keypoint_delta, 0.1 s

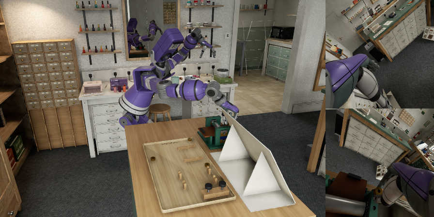R 353 578 1204, 0 100 1, 100 0 -5, 9, tips 15 30 124, 16 63 126, 7 46 62, -10 43 55. L 373 375 2083, 0 100 0, -100 0 -4, 96, tips 15 12 123, 21 -106 124, 4 -106 125, -13 -107 122. Base. Camera 1580, -1 37 93, 100 2 0

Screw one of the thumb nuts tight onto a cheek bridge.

R499500501509500498491500499t501511497i501489497m500500500r500500500 L500500500 B500500500
